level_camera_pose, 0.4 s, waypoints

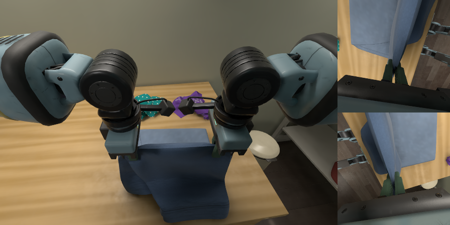R 117 326 212, 0 100 4, -2 -4 100, 7. L -86 328 206, -1 100 3, 3 3 -100, 8. Base. Head 0 43. Camera 1286, 0 68 73, 100 0 0
R529582303500600504498496600007 L479582301499600503503503400008 B500500500 E500500

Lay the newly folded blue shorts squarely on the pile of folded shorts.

R529602335501593462498538593004 L477603334501593463503463407004
